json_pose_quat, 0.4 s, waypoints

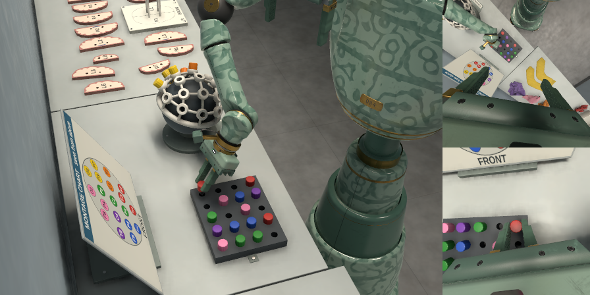R 445 -275 867, 46 -17 -87, -35 -94 0, 23. L 405 -74 1413, 0 0 -100, 0 100 0, 110. Base. Camera 1180 427 1959, -55 -48 -69, -67 74 2
{"right": {"position": [0.445, -0.275, 0.867], "rotation": [0.047, 0.951, -0.171, 0.251], "gripper": 0.023}, "left": {"position": [0.405, -0.074, 1.413], "rotation": [0.001, 0.000, -1.000, 0.000], "gripper": 0.110}, "base": [0.000, 0.000, 0.000]}

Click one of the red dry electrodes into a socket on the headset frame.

{"right": {"position": [0.401, -0.281, 0.929], "rotation": [0.032, 0.936, -0.209, 0.283], "gripper": 0.012}}
